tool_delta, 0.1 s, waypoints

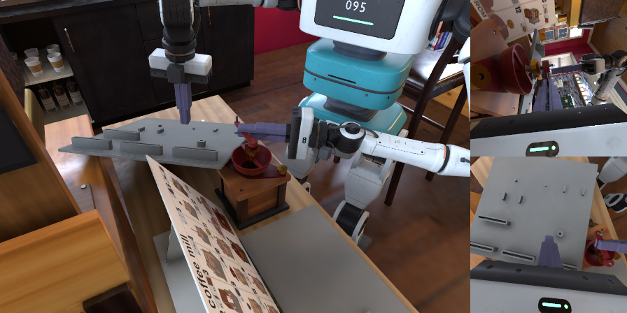R -139 443 650, -7 100 3, 98 8 -20, 0. L 5 469 629, -99 -1 14, 1 -100 2, 4. Base. Camera 1455, -2 66 75, 100 3 0

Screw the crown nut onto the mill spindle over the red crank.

R500501500500500500501 L501499502500504500501 B500500500
